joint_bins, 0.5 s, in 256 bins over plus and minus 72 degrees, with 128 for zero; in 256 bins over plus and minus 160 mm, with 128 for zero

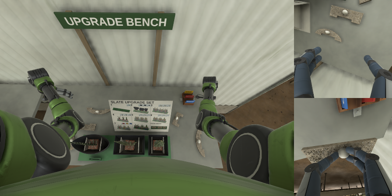R joints 20 23 52 -23 -104 -5, 502 -465 102, 7 -35 -93, 99 -12 12, 16, tips 0 -18 145, 12 15 146, -12 14 146. L joints 42 26 71 -22 -85 -127, 472 592 223, -4 -27 -96, -13 96 -27, 107, tips 0 63 145, 12 -62 147, -12 -62 147. Torso joints 837. Base. Camera 102 2 1021, 43 1 -90, 2 -100 0

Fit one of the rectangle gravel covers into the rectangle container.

128 130 125 128 129 129 2 128 128 128 128 128 128 128 128 128 127 129 126 128 129 129 217 128 128 128 128 128 128 128 128 128 128 16 127 128
